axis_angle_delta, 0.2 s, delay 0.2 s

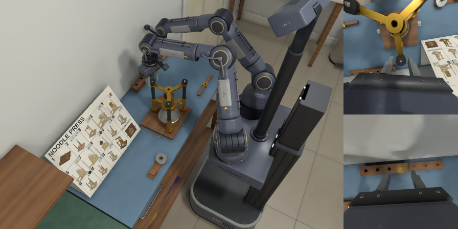R 678 -186 946, 34 0 -94, 0 -100 0, 56. L 517 78 1054, 0 0 -100, 25 97 0, 40. Base. Camera -28 857 2077, 29 -51 -81, -87 -48 -1

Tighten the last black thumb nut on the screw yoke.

right position: 0.0 0.0 0.0
left position: 0.0 0.0 0.0; rotation: 0.00 0.00 1.00 10.2; gripper: 0.0
